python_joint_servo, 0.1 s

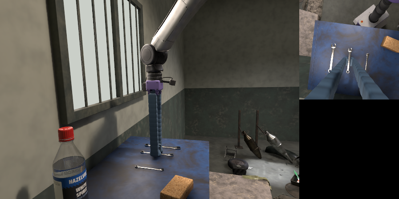R joints -18 45 88 0 47 -28, 778 241 33, 1 1 -100, -71 70 0, 8. Torso joints 211. Camera 73 634 371, 88 -46 -14, -47 -88 -4
arm.servo_j([-0.310, 0.778, 1.534, 0.003, 0.817, -0.488])
arm.gripper.move(0.008)
torso.move(0.211)

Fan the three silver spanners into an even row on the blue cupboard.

arm.servo_j([-0.308, 0.787, 1.535, 0.013, 0.810, -0.498])
arm.gripper.move(0.005)
